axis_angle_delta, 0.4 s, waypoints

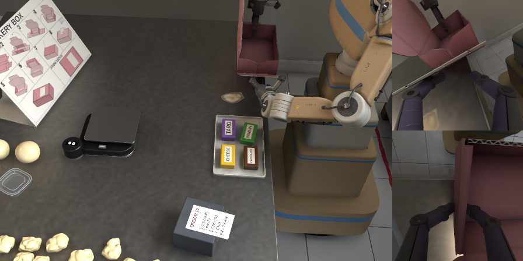R 374 -191 37, 7 10 -99, 1 99 11, 3, tips 0 -10 144, 0 9 146. L 351 129 34, 9 -94 -34, -87 9 -48, 41, tips 0 29 146, 0 -28 147. Base. Camera 538 1418 1114, 3 -69 -72, -100 -5 2

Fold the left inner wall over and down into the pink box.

right position: 0.0 0.0 0.1; rotation: 0.17 -0.19 -0.97 0.4; gripper: 0.0; thumb: 0.0 2.3 -1.4; index: 0.0 -3.6 -2.4
left position: 0.5 -1.9 1.6; rotation: 0.18 -0.91 -0.37 27.0; gripper: 4.2; thumb: 0.0 0.1 0.0; index: 0.0 -0.1 0.0
base: 0.0 0.0 0.0
